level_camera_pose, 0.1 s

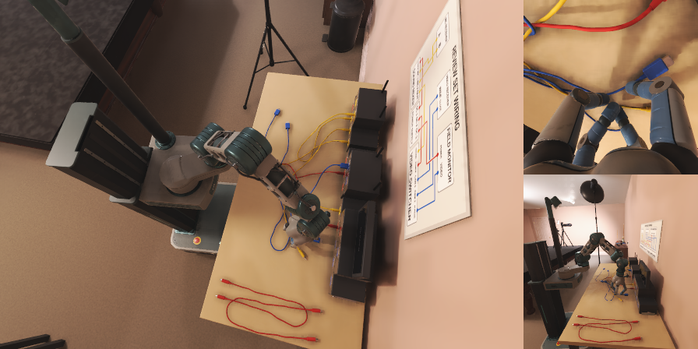R 25 1035 176, -19 98 5, -28 0 -96, 13, tips 0 -16 157, 46 0 157, 0 16 158, 7 0 143. Base. Camera 1064, -9 92 38, 100 10 0
R506759294481598505472500404013t500500500i500500500m500500500r500500500 B500500500

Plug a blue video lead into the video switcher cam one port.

R505759294480598506472500404013i501500500r499500501
